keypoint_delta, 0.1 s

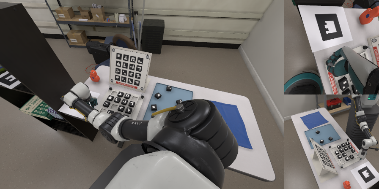R -345 681 389, 16 88 -44, -31 47 82, 8, tips 15 35 124, 24 57 126, 6 59 125, -10 43 56, -22 41 51. Base. Head -50 51. Camera 732, 0 78 62, 100 -1 0

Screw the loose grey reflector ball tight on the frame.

R529500504435503500458496488t502522491i497487495m500489495r500500500l501499500 B500500500
